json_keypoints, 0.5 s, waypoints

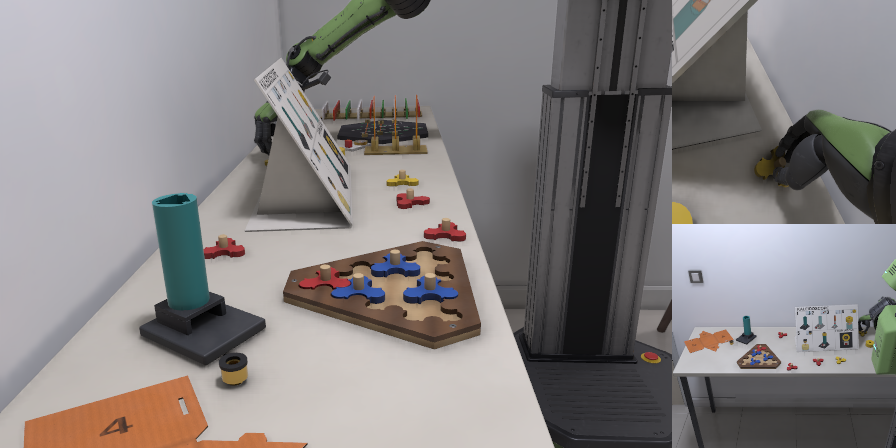R -5 -767 30, 0 1 -100, 69 -72 0, 15, tips 15 32 124, 24 62 125, 6 62 125, -10 40 66. Base. Camera 1341 -477 344, -93 -11 -35, -10 99 -4
{"arm": {"points": [-5.2, -768.2, 150.3, -17.0, -754.8, 30.3, 7.3, -779.9, 30.2], "thumb": [15.1, 32.4, 123.8], "index": [23.7, 62.4, 124.9], "middle": [6.0, 62.3, 124.8], "ring": [-9.9, 40.1, 65.9]}, "base": [0.0, 0.0, 0.000]}

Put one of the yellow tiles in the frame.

{"arm": {"points": [-4.8, -767.8, 143.8, -15.5, -755.7, 23.8, 6.1, -779.2, 23.8], "thumb": [15.1, 35.3, 124.1], "index": [23.6, 58.7, 125.2], "middle": [6.0, 59.4, 124.9], "ring": [-9.9, 40.2, 66.5]}}
